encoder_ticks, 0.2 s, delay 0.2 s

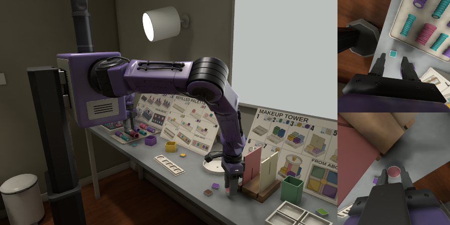R joints 100 62 34 96 77 50 -136, 435 -397 38, 0 0 -100, -43 -90 0, 36. L joints 125 75 18 135 -95 -67 10, 311 297 111, 0 0 -100, 94 35 0, 44. Torso joints 832. Base. Camera -150 -916 570, 50 82 -28, 85 -53 -4
3190,2749,2437,3143,2928,2619,502,36,3465,2906,2248,3581,967,1282,2159,44,832,0,0,2048

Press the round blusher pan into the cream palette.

3233,2741,2429,3255,2843,2660,715,26,3465,2907,2247,3581,967,1282,2159,44,832,0,0,2048
